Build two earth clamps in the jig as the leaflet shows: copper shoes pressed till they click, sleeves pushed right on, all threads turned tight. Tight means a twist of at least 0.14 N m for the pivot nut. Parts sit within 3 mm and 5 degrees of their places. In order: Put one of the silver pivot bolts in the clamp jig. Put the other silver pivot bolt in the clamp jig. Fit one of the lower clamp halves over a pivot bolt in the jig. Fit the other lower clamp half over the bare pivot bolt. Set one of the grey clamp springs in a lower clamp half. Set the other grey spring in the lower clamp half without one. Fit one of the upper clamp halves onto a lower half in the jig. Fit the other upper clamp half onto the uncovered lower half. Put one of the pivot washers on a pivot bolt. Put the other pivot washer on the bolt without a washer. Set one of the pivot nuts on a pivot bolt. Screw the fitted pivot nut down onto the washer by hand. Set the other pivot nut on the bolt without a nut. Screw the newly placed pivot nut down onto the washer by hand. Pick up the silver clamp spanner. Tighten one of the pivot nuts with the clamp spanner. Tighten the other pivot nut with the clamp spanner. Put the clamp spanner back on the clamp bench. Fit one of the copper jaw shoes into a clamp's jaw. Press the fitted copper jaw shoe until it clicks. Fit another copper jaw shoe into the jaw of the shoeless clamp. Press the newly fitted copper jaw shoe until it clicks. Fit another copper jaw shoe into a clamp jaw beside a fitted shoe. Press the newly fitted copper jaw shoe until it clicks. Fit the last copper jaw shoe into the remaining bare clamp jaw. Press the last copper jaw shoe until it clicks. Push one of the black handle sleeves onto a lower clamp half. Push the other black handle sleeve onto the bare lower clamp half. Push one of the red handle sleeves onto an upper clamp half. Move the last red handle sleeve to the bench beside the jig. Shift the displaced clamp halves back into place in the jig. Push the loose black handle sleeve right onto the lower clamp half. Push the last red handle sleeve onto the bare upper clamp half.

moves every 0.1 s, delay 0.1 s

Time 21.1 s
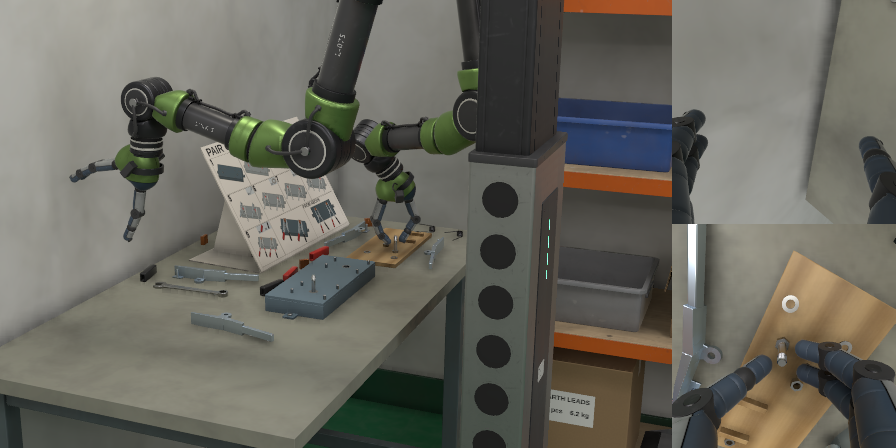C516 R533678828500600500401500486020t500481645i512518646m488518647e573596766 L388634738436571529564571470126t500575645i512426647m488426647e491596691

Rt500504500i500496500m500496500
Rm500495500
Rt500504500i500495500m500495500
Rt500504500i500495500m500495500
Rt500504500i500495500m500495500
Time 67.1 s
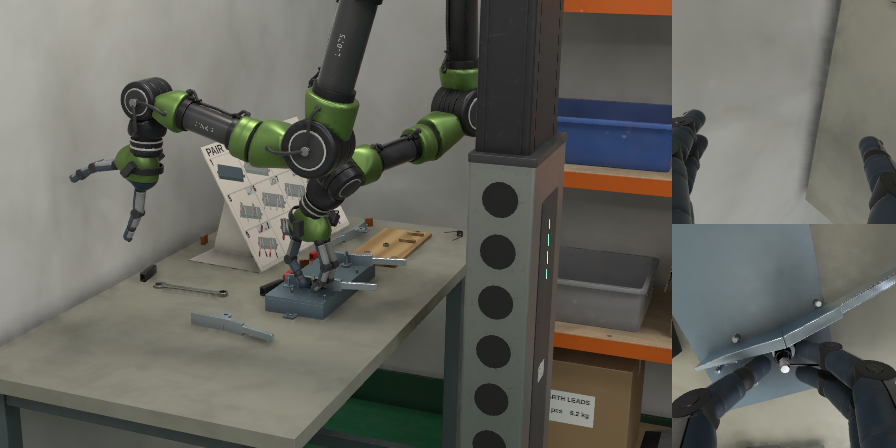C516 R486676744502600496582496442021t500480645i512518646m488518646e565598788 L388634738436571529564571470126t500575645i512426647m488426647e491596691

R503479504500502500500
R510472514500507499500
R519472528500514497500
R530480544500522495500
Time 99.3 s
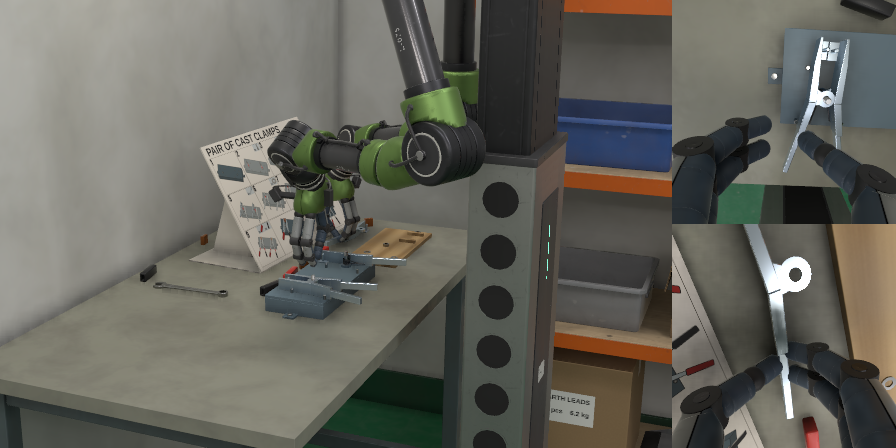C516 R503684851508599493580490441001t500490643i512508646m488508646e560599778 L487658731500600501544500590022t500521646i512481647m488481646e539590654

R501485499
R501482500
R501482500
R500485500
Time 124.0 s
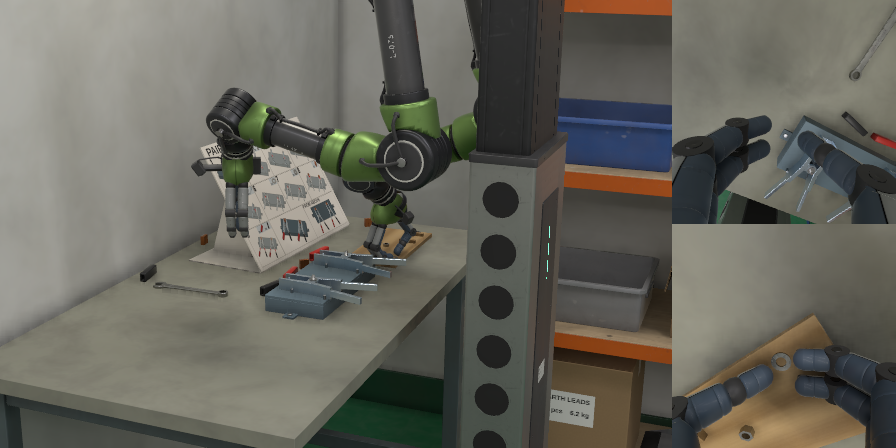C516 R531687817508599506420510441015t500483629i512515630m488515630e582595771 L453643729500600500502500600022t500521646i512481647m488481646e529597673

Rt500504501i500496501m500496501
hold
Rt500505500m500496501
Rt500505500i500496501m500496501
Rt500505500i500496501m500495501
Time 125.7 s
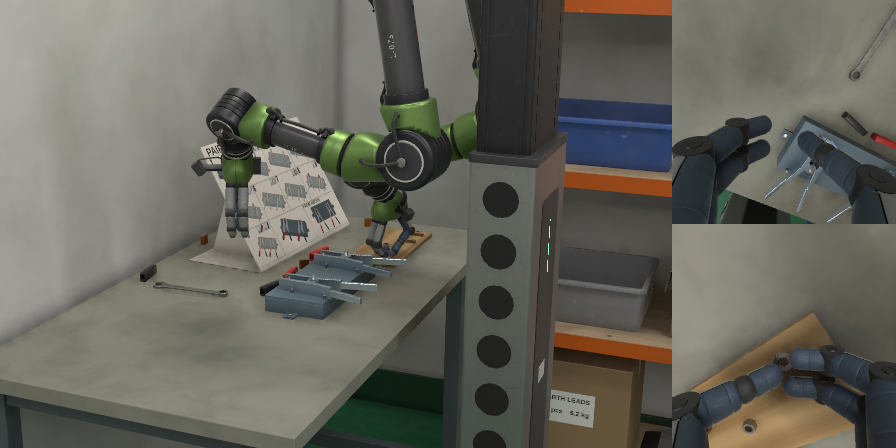C516 R531684817508599506420510441002t500490629i512512631m488507630e584594770 L453643729500600500502500600022t500521646i512481647m488481646e529597673

R500488499
R500490500
hold
R500497500
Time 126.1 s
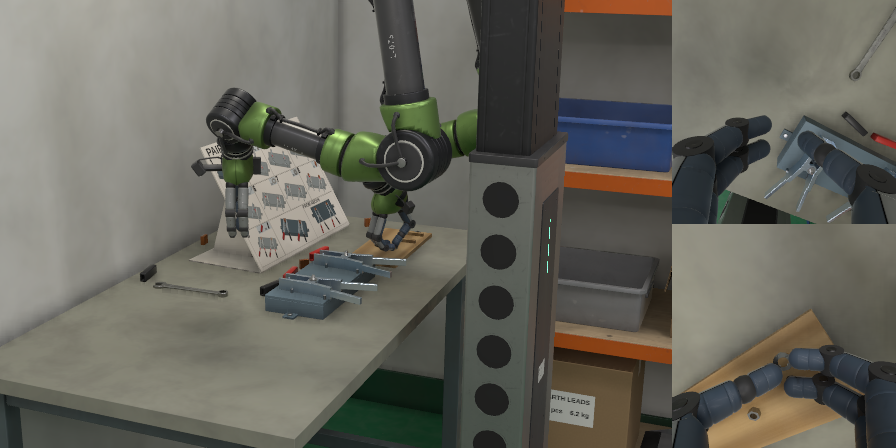C516 R531681817508599506420510441002t500490630i512512631m488507630e585594769 L453643729500600500502500600022t500521646i512481647m488481646e529597673

hold
hold
hold
R496491494500496500500
R489482486500492501500
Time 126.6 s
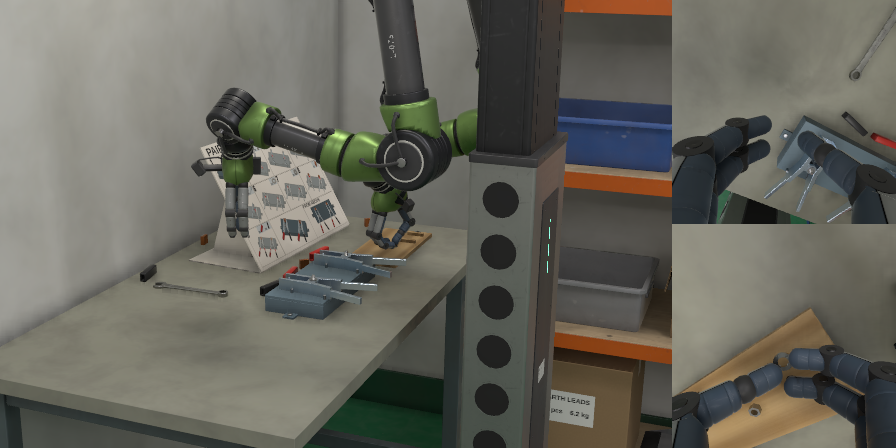C516 R530679816508599506421510439002t500490630i512512631m488507630e585594770 L453643729500600500502500600022t500521646i512481647m488481646e529597673

R478472472500484501500
R469468461499477500500
R462474452499472500500
R458483448499469500500
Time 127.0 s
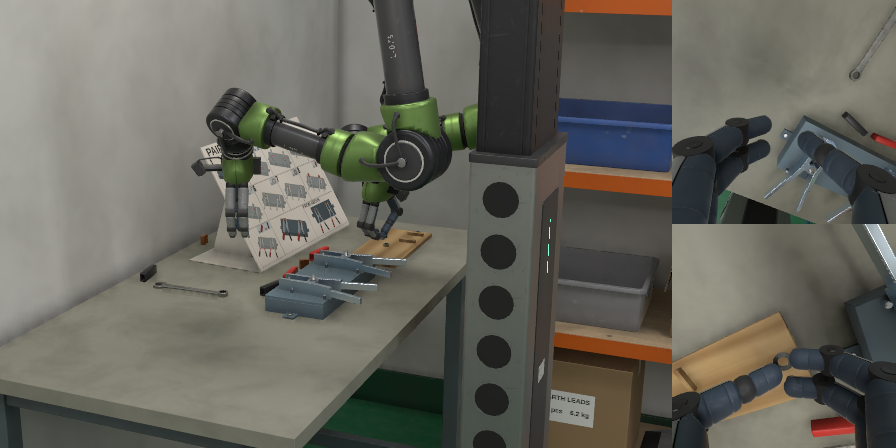C516 R521670806506600508436510423002t500490630i512512631m488507630e589593779 L453643729500600500502500600022t500521646i512481647m488481646e529597673

R457493446499469500500
R458498448500470500500
R465500456500475500500
R475502467500481500500
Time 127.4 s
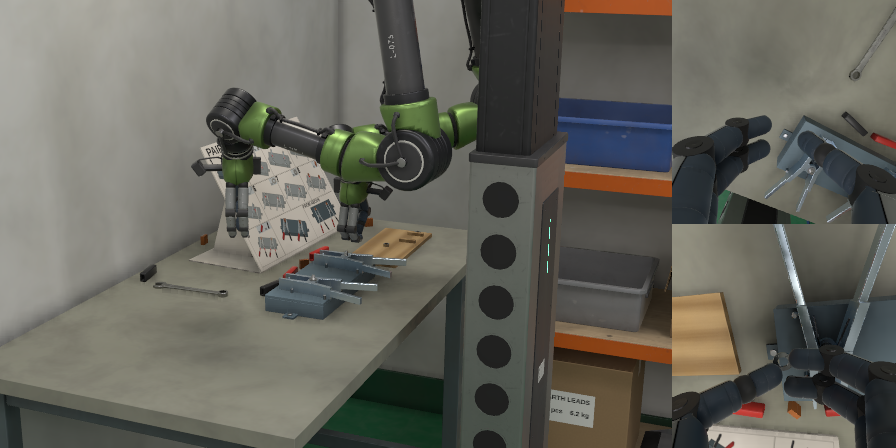C516 R507668789503599510466511406002t500490630i512512631m488507630e580596788 L453643729500600500502500600022t500521646i512481647m488481646e529597673

R486506481499489500500i500495497
R494510492
hold
R500505500
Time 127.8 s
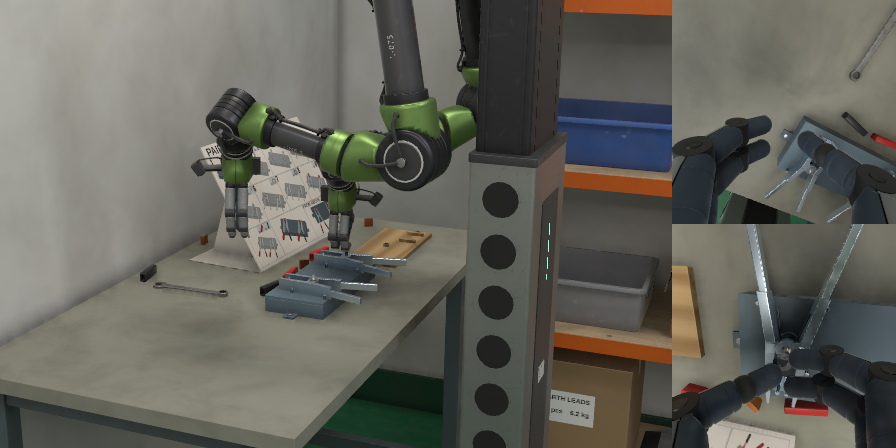C516 R503671784502599510476510404002t500490630i512512631m488507630e577597789 L453643729500600500502500600022t500521646i512481647m488481646e529597673

hold
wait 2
R501500499
R502501499
R502501498
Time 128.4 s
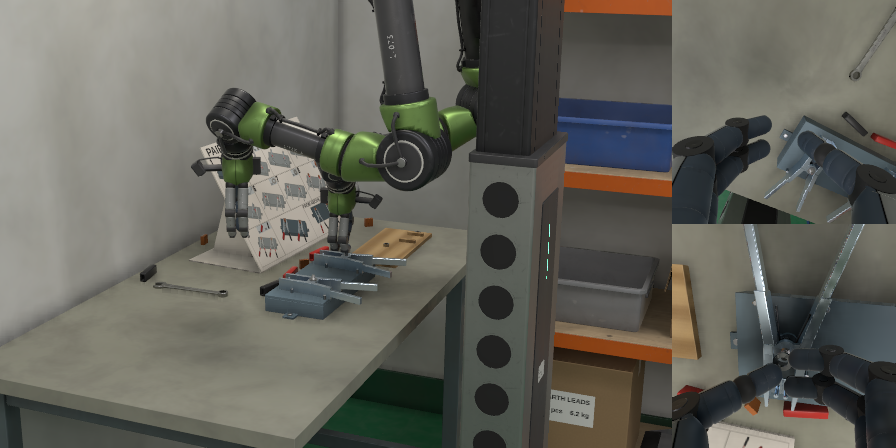C516 R503672784502600509476510404002t500490630i512512631m488507630e577597789 L453643729500600500502500600022t500521646i512481647m488481646e529597673

R502502499500499501500
hold
R501502500
R500502500
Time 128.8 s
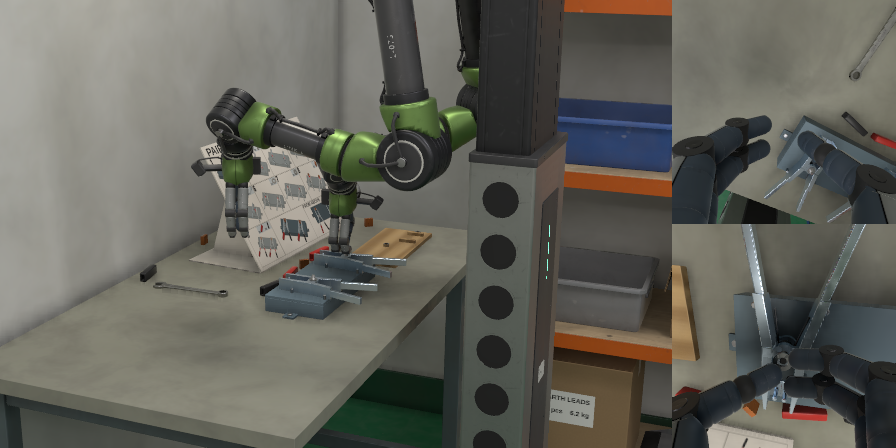C516 R503672784502600510476510403002t500490630i512512631m488507630e577596789 L453643729500600500502500600022t500521646i512481647m488481646e529597673

R499502500
R500502500
hold
R501501499
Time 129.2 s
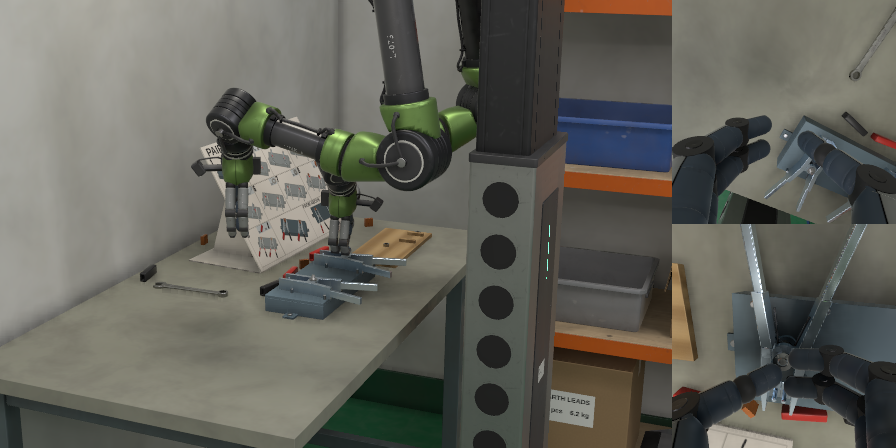C516 R503673784501600509476510403002t500490630i512512631m488507630e577597789 L453643729500600500502500600022t500521646i512481647m488481646e529597673

hold
hold
hold
hold
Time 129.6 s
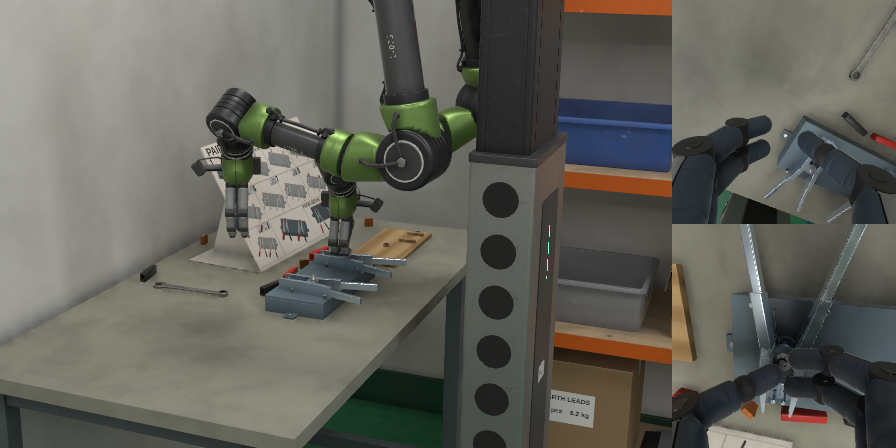C516 R503673784501600509476510403002t500490630i512512631m488507630e577597789 L453643729500600500502500600022t500521646i512481647m488481646e529597673

R501501500
R501502500
R501503500
R500503500
R500503500t500502500i500496498
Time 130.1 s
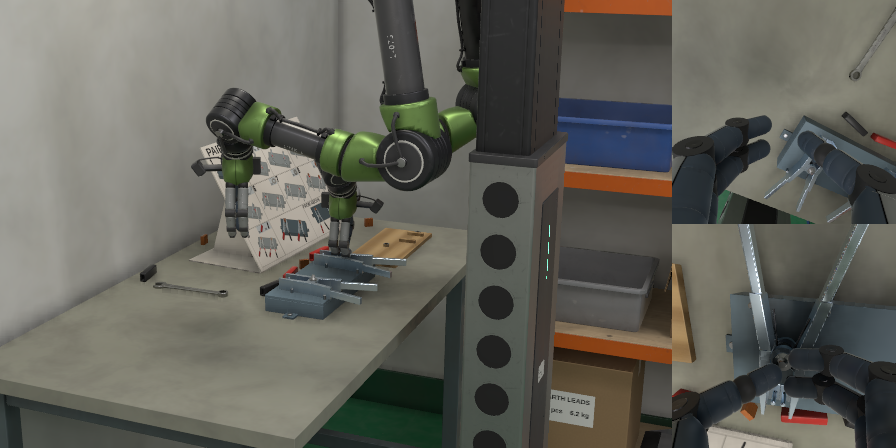C516 R503674784501600509476510403002t500490630i512512631m488507630e576597789 L453643729500600500502500600022t500521646i512481647m488481646e529597673

Rt500501500i500499499
Rt500499500i500501500m500501500
Rt500498499i500503500m500503500
Rt500496499i500504500m500504500
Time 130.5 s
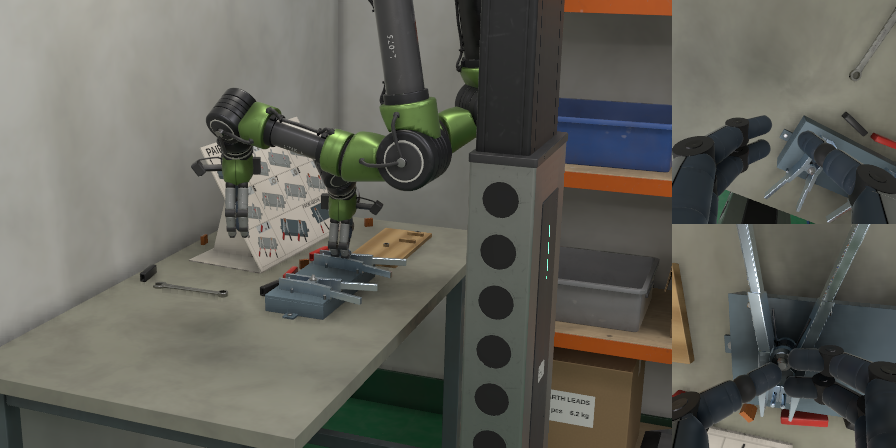C516 R503675784502600509476510403003t500489630i512512631m488507630e576597789 L453643729500600500502500600022t500521646i512481647m488481646e529597673

Rt500495500i500505500m500505500
Rt500495500i500503500m500507500
Ri500501500m500506501
Rm500504501
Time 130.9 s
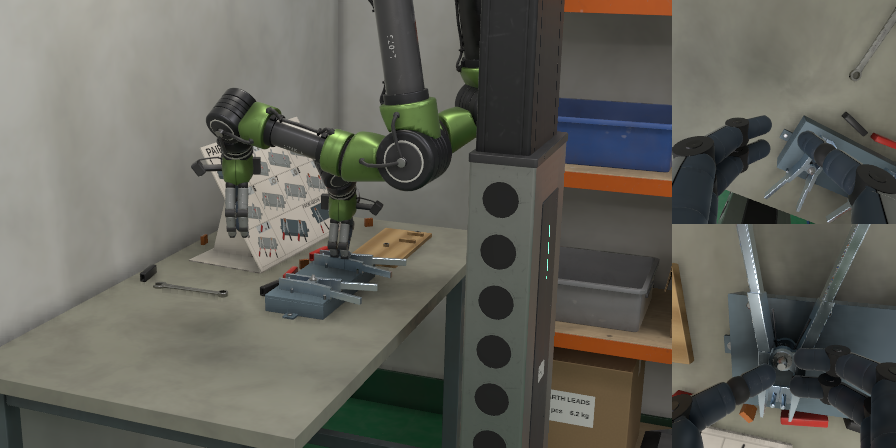C516 R503675784501600509476510403014t500484630i512517631m488513630e576597789 L453643729500600500502500600022t500521646i512481647m488481646e529597673

hold
R501499500
R501492500
R501484501500501500500
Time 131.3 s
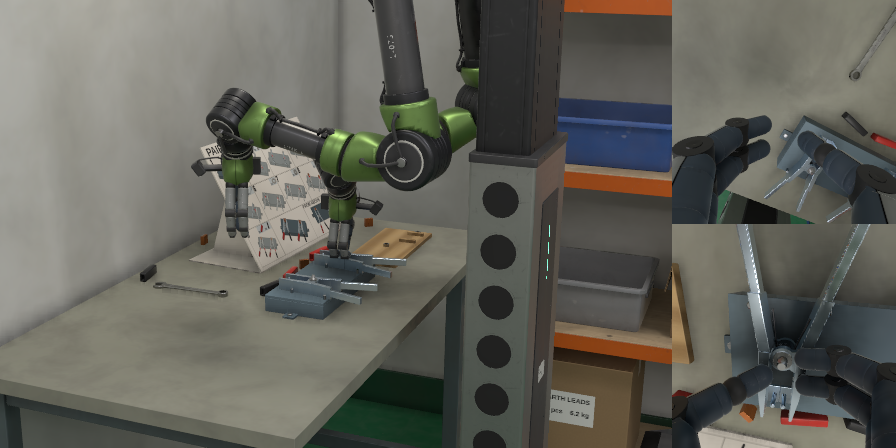C516 R503674784501600509476510403016t500483630i512517631m488516630e576597789 L453643729500600500502500600022t500521646i512481647m488481646e529597673

R503482505500503500500
R506484512500506500500
R513491527500514501500
R520495543499521501500
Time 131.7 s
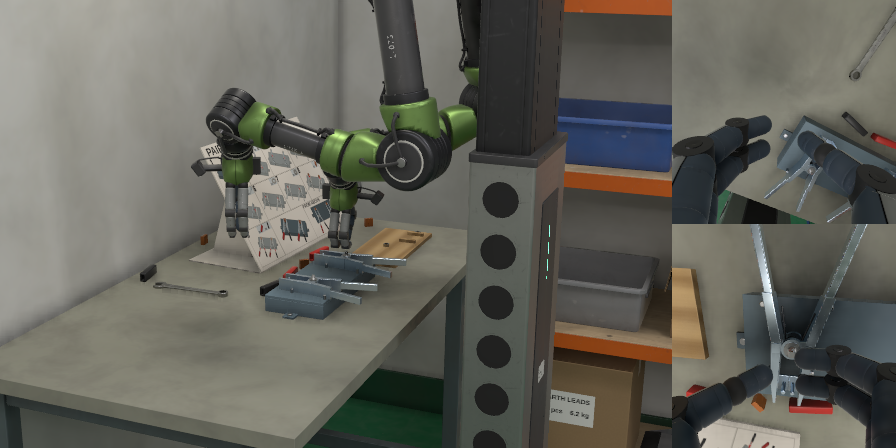C516 R506669790502600509467509406016t500483630i512517631m488516630e579596788 L453643729500600500502500600022t500521646i512481647m488481646e529597673

R526499556499528501500
R529499562499531501500
R530500565499533501500
R530500566499533501500
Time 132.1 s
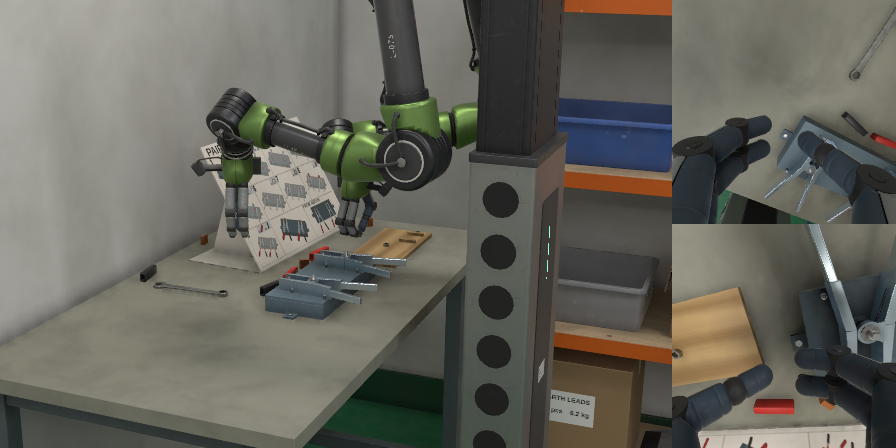C516 R514669807503600506439506421016t500483630i512516631m488516630e585595778 L453643729500600500502500600022t500521646i512481647m488481646e529597673

R530501567499533501500
R530505566500532500500
R528515561500530499500
R524525553500526499500
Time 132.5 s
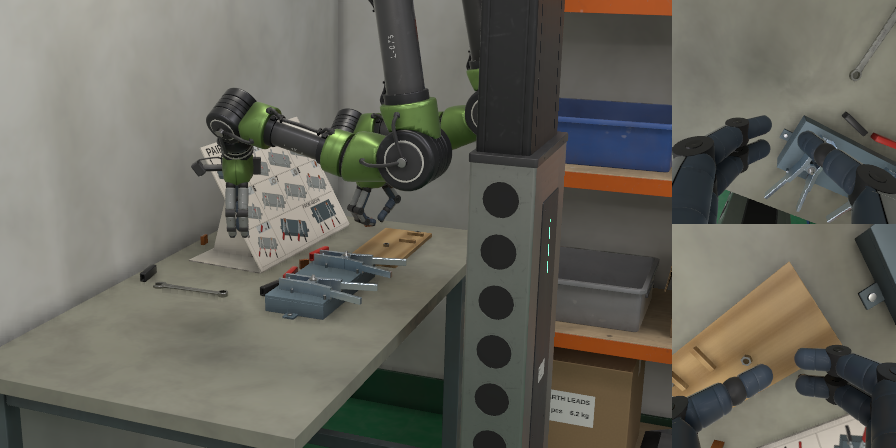C516 R524670829504600502414505449016t500483630i512516631m488516630e575596769 L453643729500600500502500600022t500521646i512481647m488481646e529597673

R517527537500518499500
R510524521501510500500
R505515509
R502507503501502500500
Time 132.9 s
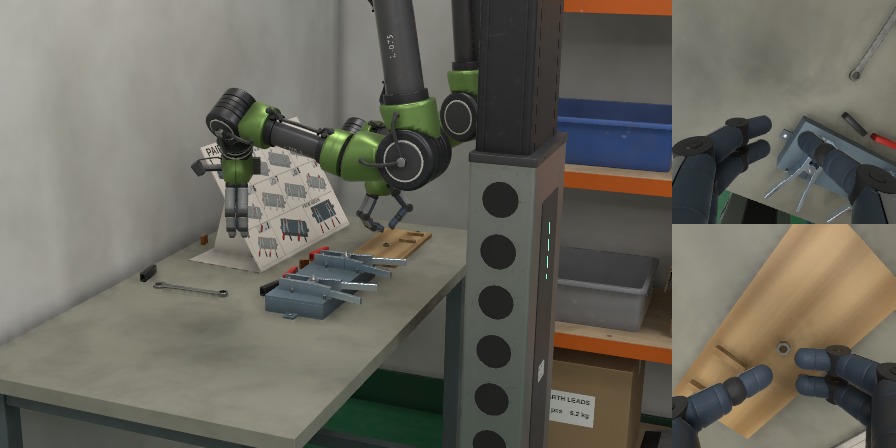C516 R529679839505600501407505464016t500483630i512516631m488516630e567598772 L453643729500600500502500600022t500521646i512481647m488481646e529597673

hold
hold
hold
R500504500
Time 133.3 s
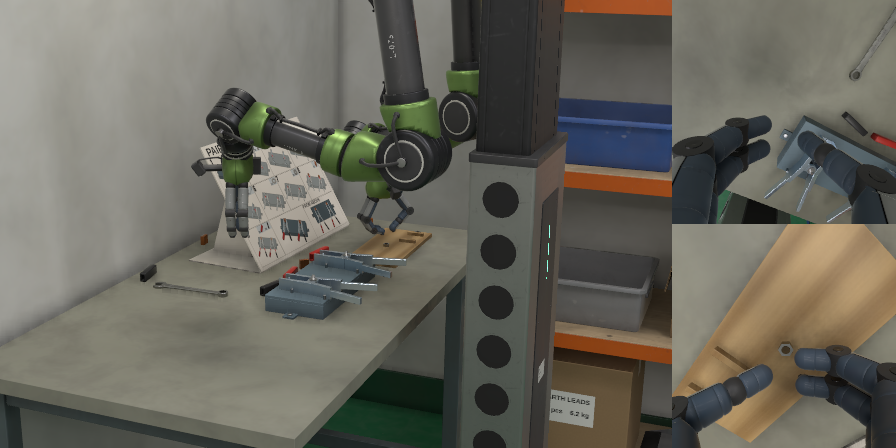C516 R529679839505600501407505464016t500483630i512516631m488516630e567598773 L453643729500600500502500600022t500521646i512481647m488481646e529597673

R500508500
R499513499
R499515499
R500515499
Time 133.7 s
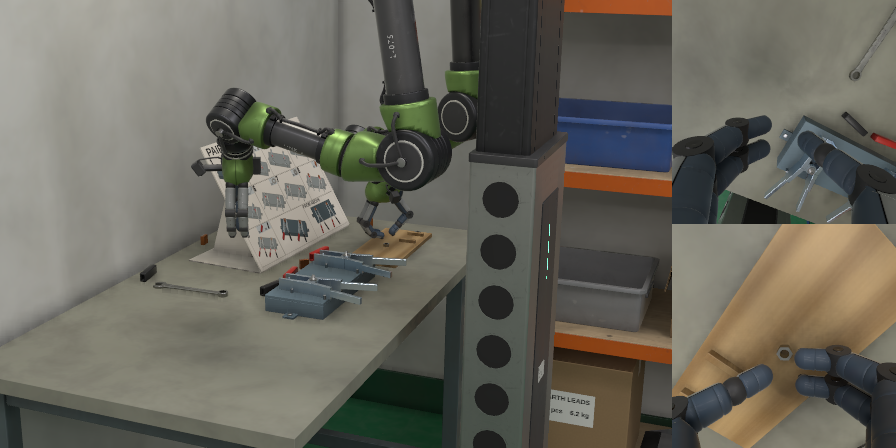C516 R529684839505600501407505464016t500483630i512516631m488516630e566598774 L453643729500600500502500600022t500521646i512481647m488481646e529597673

R501513500501500500500
R501510500
R500507500
R500504499
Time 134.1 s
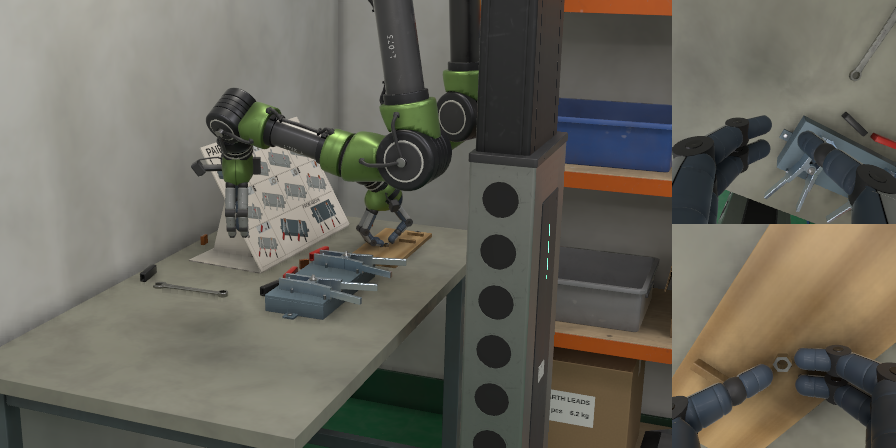C516 R529687839505600502407506464016t500483630i512516631m488516630e565598775 L453643729500600500502500600022t500521646i512481647m488481646e529597673

hold
hold
Rt500504500i500496500m500496500
Rt500505500i500495500m500495500
Rt500505500
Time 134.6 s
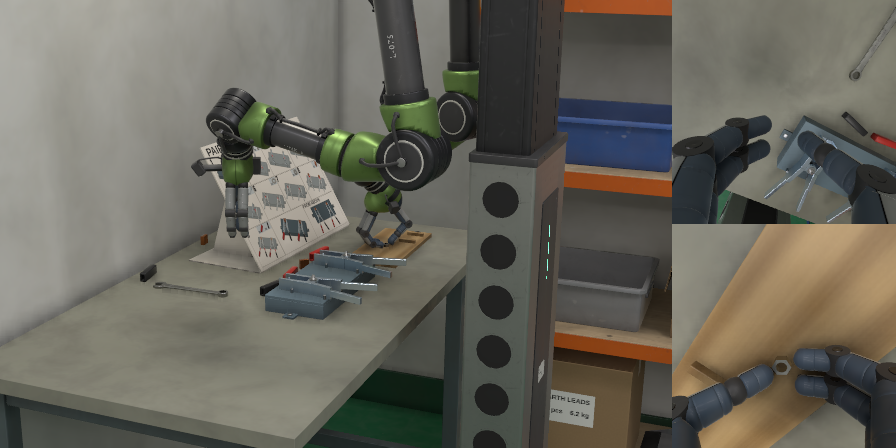C516 R529687839505600502407506464010t500486629i512513630m488512630e565598775 L453643729500600500502500600022t500521646i512481647m488481646e529597673

Rt500505500i500495500m500495500
Rt500505500i500495500m500495500
Rt500499500i500501500m500495500
Rt500499499i500500499m500495500
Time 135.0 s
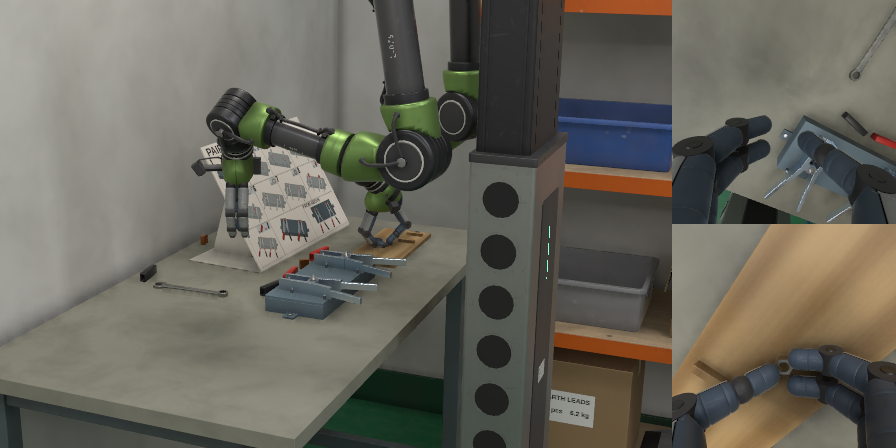C516 R529687839505600502407506464005t500488630i512512631m488508630e565598775 L453643729500600500502500600022t500521646i512481647m488481646e529597673

Rt500502499i500498499m500500499
R501500500t500504499
R501498500
R501495500i500497499
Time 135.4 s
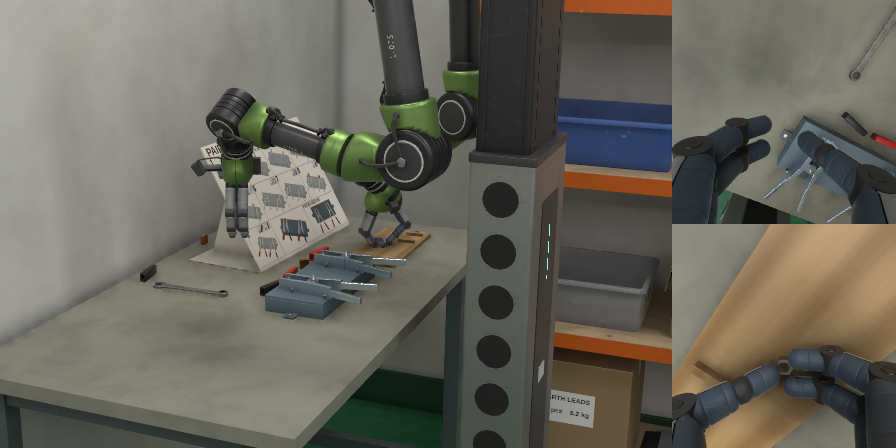C516 R529687839505600502407505464004t500489629i512512631m488507630e565598775 L453643729500600500502500600022t500521646i512481647m488481646e529597673

R501492500t500502499
R501490500
R501489499
R501488499
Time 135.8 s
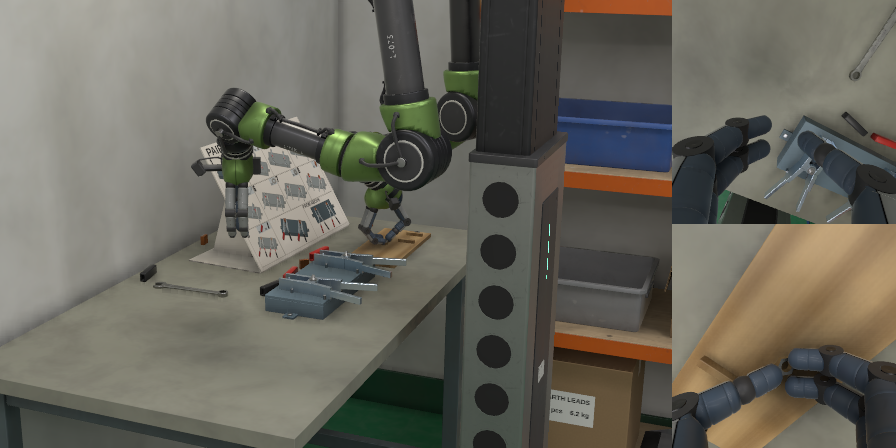C516 R529684839505600502407505465002t500490629i512512631m488507630e565598774 L453643729500600500502500600022t500521646i512481647m488481646e529597673

R501488499
R500488500
R500492500
R500495500
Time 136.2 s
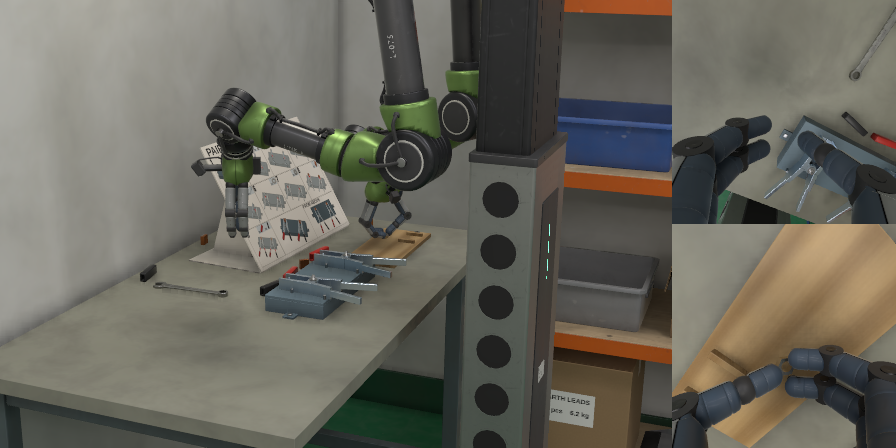C516 R529681839505600502407505464002t500490629i512512631m488507630e566598773 L453643729500600500502500600022t500521646i512481647m488481646e529597673

hold
Rt500500501i500496497
hold
hold
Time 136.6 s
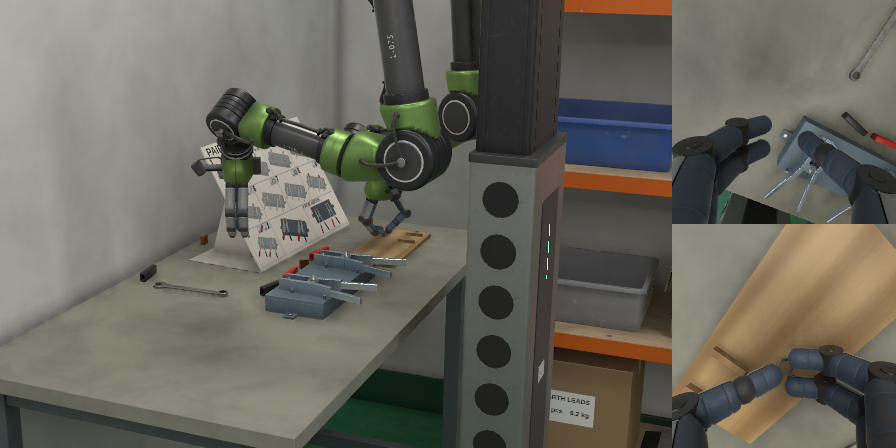C516 R529680839505600502407505464003t500489629i512512631m488507630e566598773 L453643729500600500502500600022t500521646i512481647m488481646e529597673

R497490491499499501500
R493480481497499502500
R486468464495498504500
R481463451493497506500
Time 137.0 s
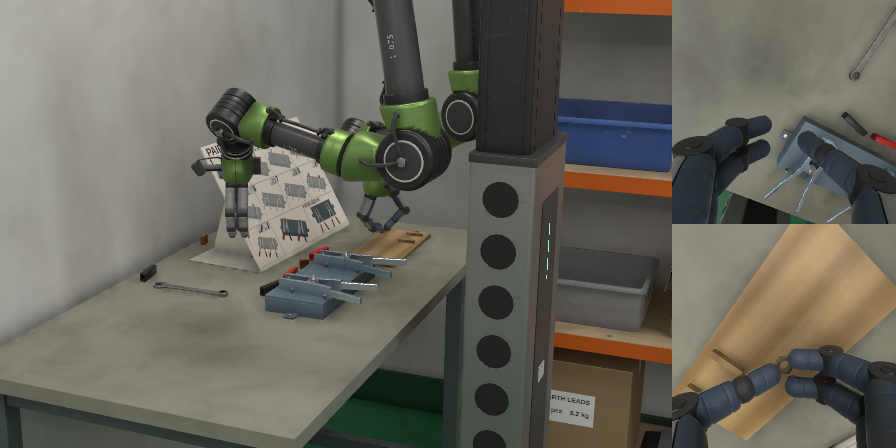C516 R525673832502600499407502463003t500489630i512512631m488507630e570597771 L453643729500600500502500600022t500521646i512481647m488481646e529597673

R476470440492496507500
R474482435490496508500
R473492432490496509500
R473498432489496509500
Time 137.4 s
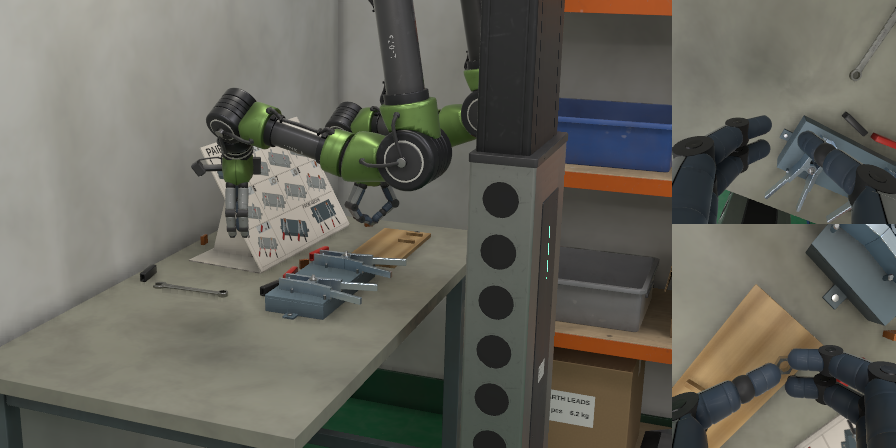C516 R517667813494599491409491459004t500489630i512512631m488508630e579596771 L453643729500600500502500600022t500521646i512481647m488481646e529597673

R473500432490495509500
R473501432490495509500
R473500431490496508500
R472500431490496507500
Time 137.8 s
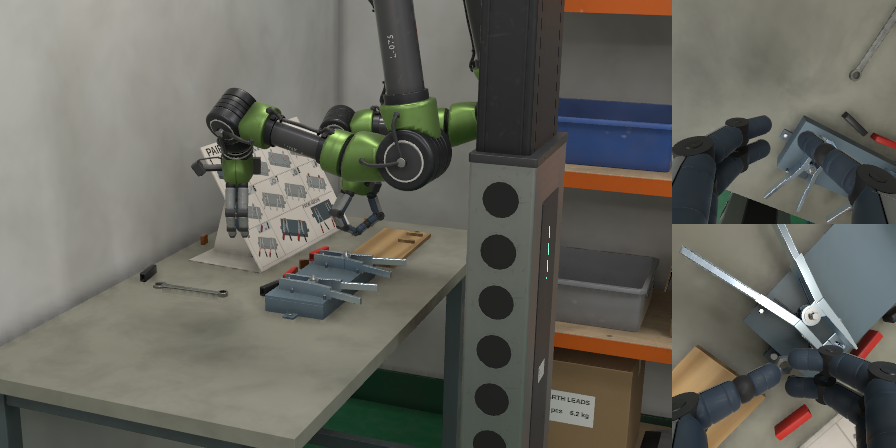C516 R507667790485597480413478456004t500489630i512512631m488508630e583595777 L453643729500600500502500600022t500521646i512481647m488481646e529597673

R471500431490497506500t500502498i500497499
R471500431490497504500
R471499431490497504500
R472499432491496503500
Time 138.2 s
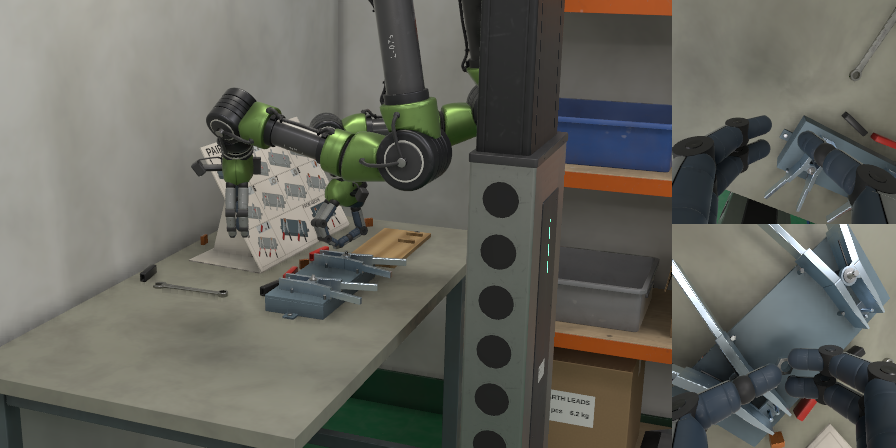C516 R496667767481593470416469455003t500490629i512512631m488508630e577597784 L453643729500600500502500600022t500521646i512481647m488481646e529597673

R474502437491497503500
R477506445492497503500
R484512461
R491514477497499502500t500500501i500496498
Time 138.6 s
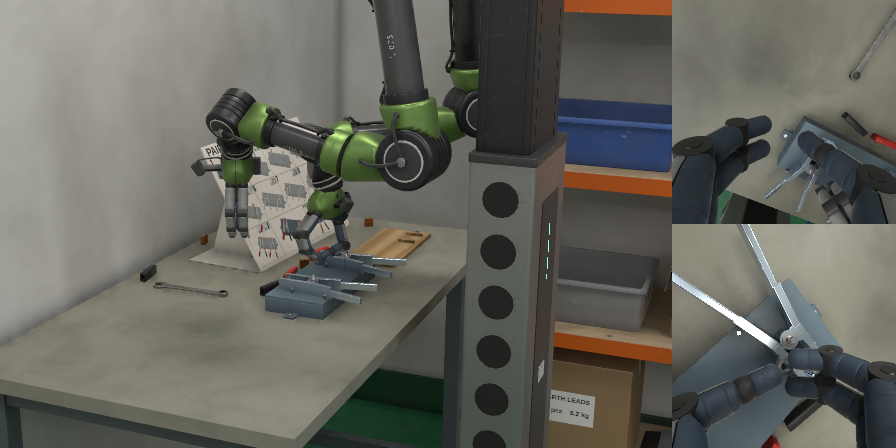C516 R488668748479590462419462455002t500490628i512512631m488508630e567598785 L452643729500600500502500600022t500521646i512481647m488481646e529597673

R497512490
hold
hold
hold
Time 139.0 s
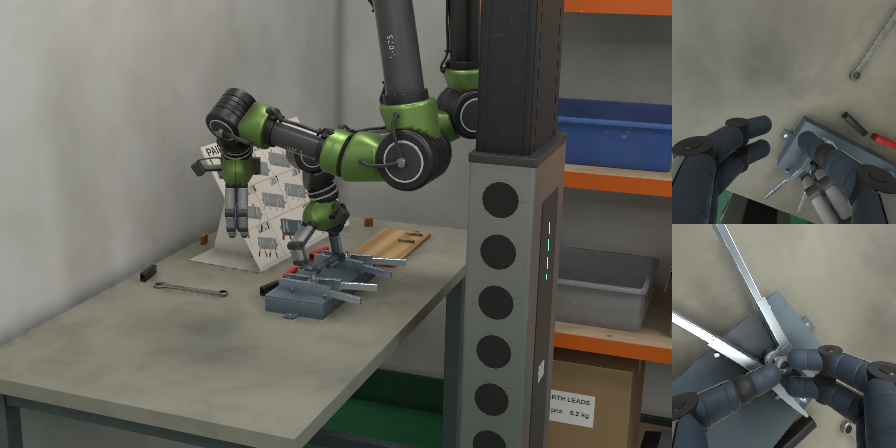C516 R487671745478589461420461455003t500489630i512511631m488508630e565598785 L453643729500600500502500600022t500521646i512481647m488481646e529597673

hold
R501500500501500499500
R501500500503500498500
R500500500505500497500
R501500500506500497500
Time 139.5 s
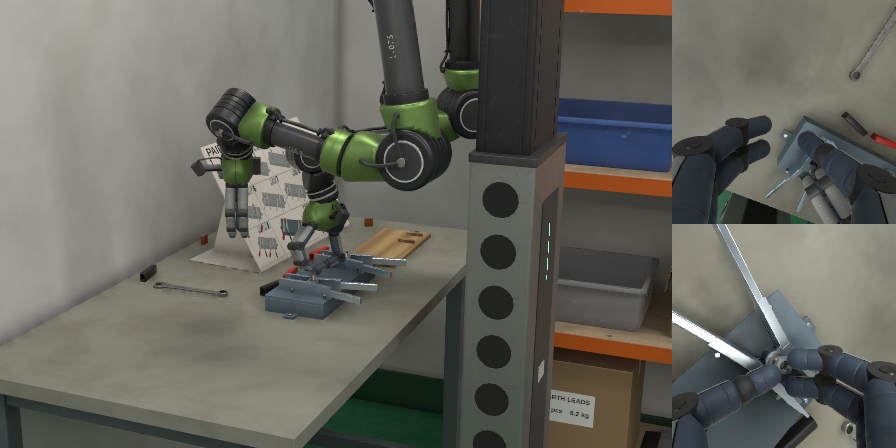C516 R487672745480590462419463455003t500489630i512511631m488508630e564599784 L453643729500600500502500600022t500521646i512481647m488481646e529597673

R500501500
hold
R501502500
R501502500
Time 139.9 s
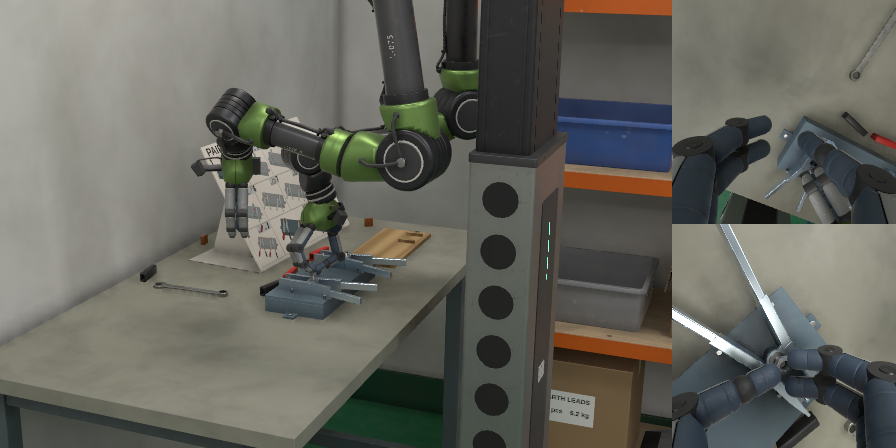C516 R487672745482592466418467453003t500489630i512511631m488508630e562599784 L452643729500600500502500600022t500521646i512481647m488481646e529597673

R501503500
R501503500500501500500
R502502500500508499500
R502500500500517499500
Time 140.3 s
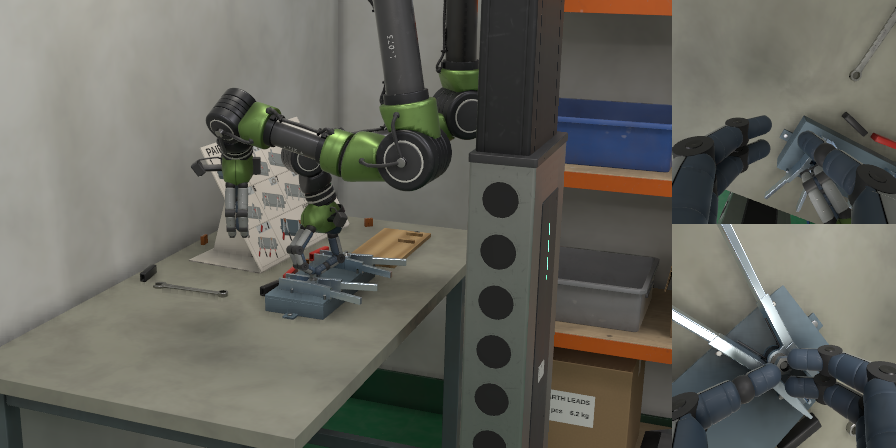C516 R487673745482592467418467454003t500489630i512511631m488508630e562599784 L453643729500600500502500600022t500521646i512481647m488481646e529597673

R502500500500529500500
R503500499500538500500
R503500499500546500500
R504500498500550500500
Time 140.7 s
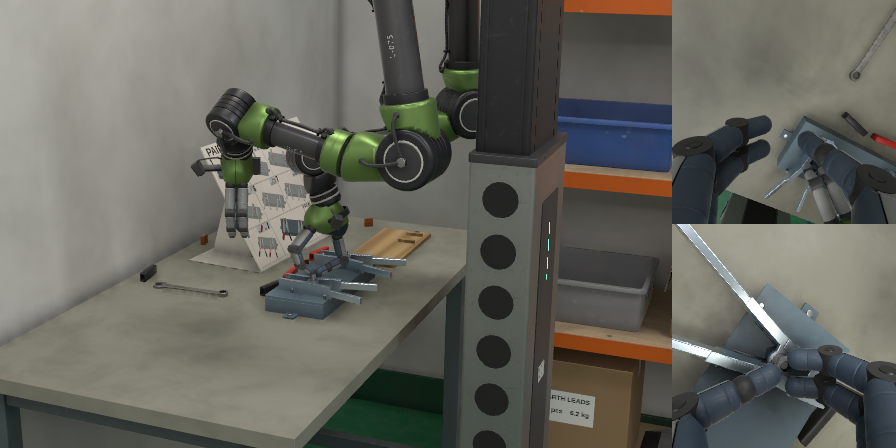C516 R487673745470593477406467491003t500489630i512511631m488508630e567598786 L453643729500600500502500600022t500521646i512481647m488481646e529597673

R503500498500552500500
R503500498499552500500
R502500498499546500500
R502500499499537500500
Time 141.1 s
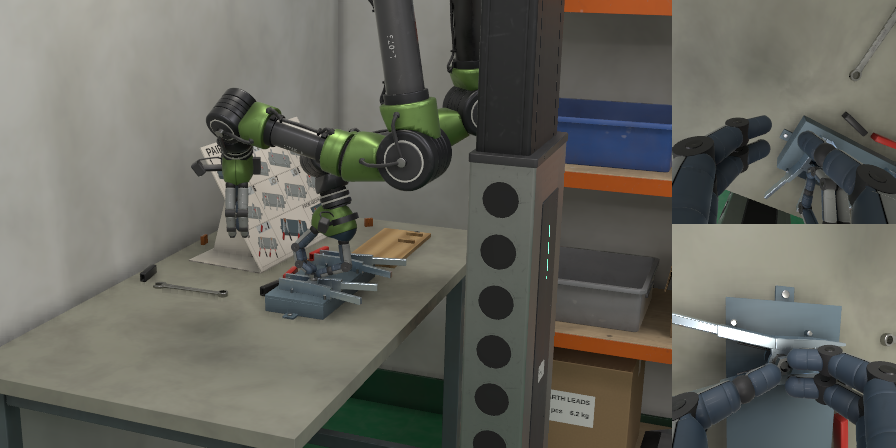C516 R487673745462593498417467546003t500489630i512511631m488508630e571598788 L453643729500600500502500600022t500521646i512481647m488481646e529597673

R502500499499523500500
hold
hold
hold
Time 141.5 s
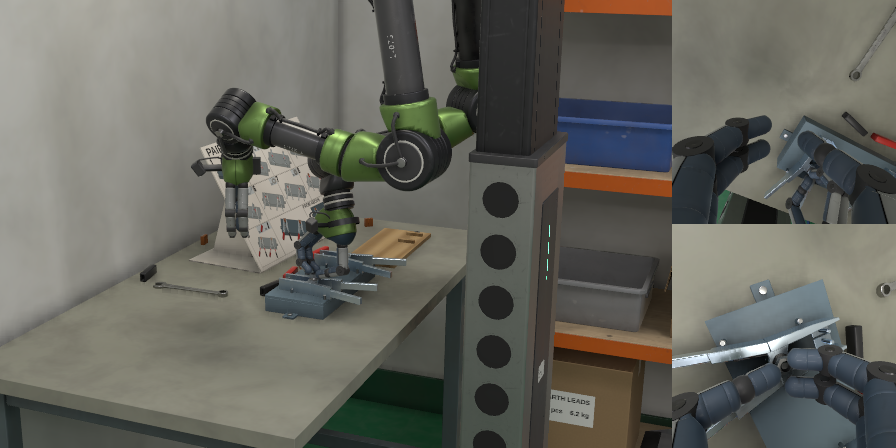C516 R488673745463593505428468561003t500489630i512511631m488508630e572597789 L453643729500600500502500600022t500521646i512481647m488481646e529597673

hold
Ri500498499
Rt500501500i500499500
Rt500498500i500502500m500502500
Rt500496500i500503500m500503500
Rt500495500i500504499m500505500
Rt500494500i500505500m500507501
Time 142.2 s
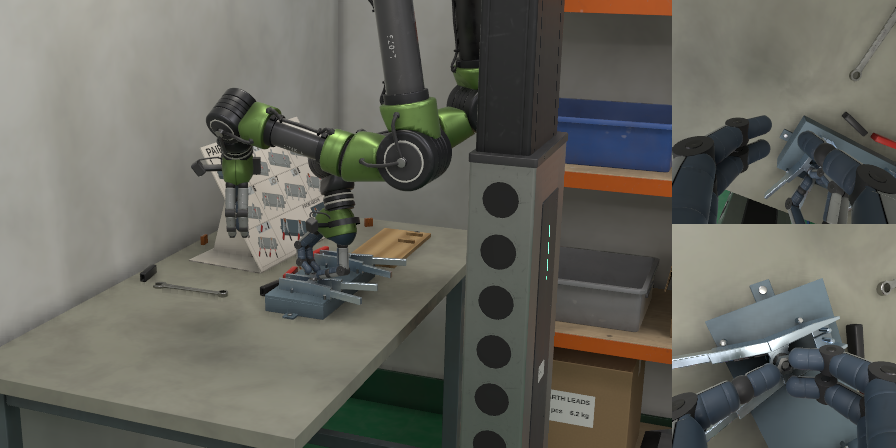C516 R488673745463593505428468561007t500487630i512513632m488509630e572597789 L453643729500600500502500600022t500521646i512481647m488481646e529597673

Ri500503500m500506501
Ri500502500m500505501
R501499500
Ri500500499
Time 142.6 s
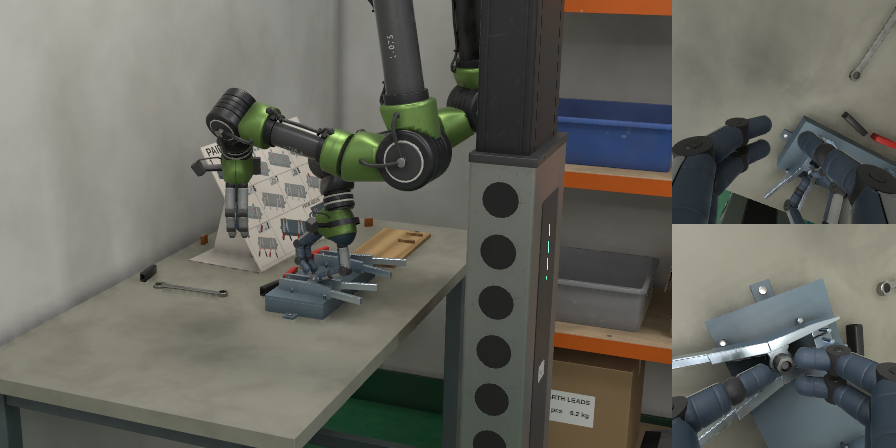C516 R488673745462593505428468561017t500482630i512517631m488516631e572597789 L453643729500600500502500600022t500521646i512481647m488481646e529597673

R501494500
R501486500
R500481500502497499500
R500483500504491498500
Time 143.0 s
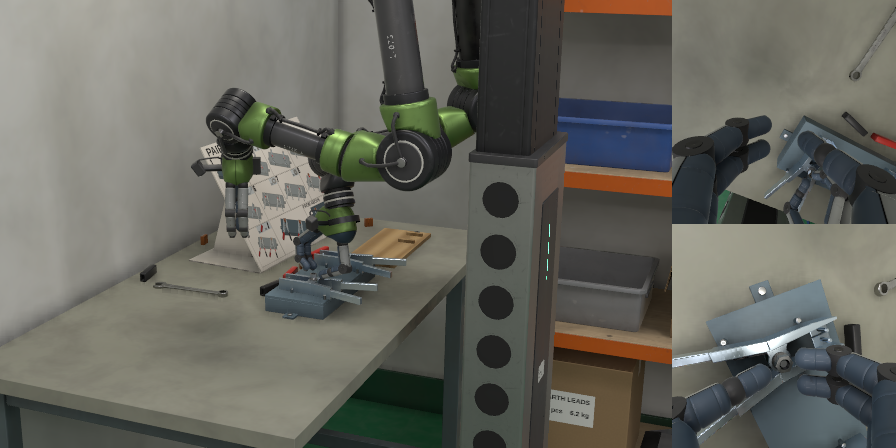C516 R488671745462593505428468561018t500482630i512517631m488517631e573597789 L453643729500600500502500600022t500521646i512481647m488481646e529597673

R500489500508479497500t500505500i500495500m500495500
R499495500512464496500
R499499500516451496500t500505500i500495500m500495500
R499502500517442497500t500501499i500499499m500499499
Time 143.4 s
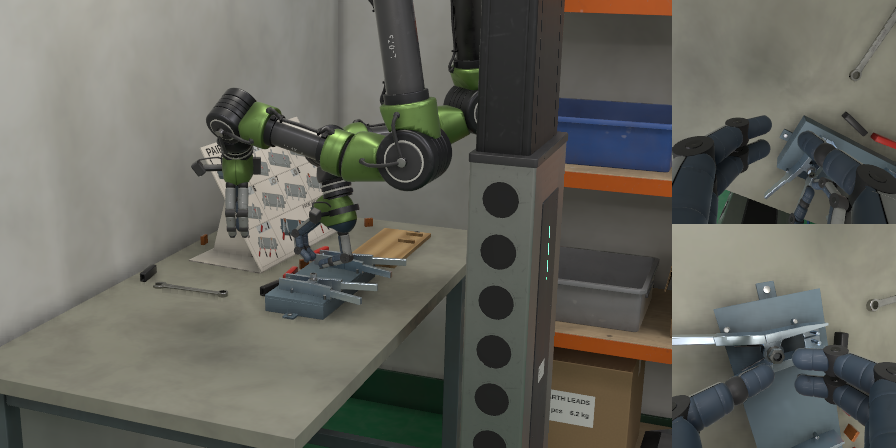C516 R487667745465593503410465527009t500486630i512512631m488513631e567598787 L453643729500600500502500600022t500521646i512481647m488481646e529597673

R499503500517439498500t500503498i500498499m500498499
R499503500516437499500t500501500i500499500m500499500
R500503500517436499500t500502500i500499500m500498500
R500502500517436498500t500501500i500499500m500499500
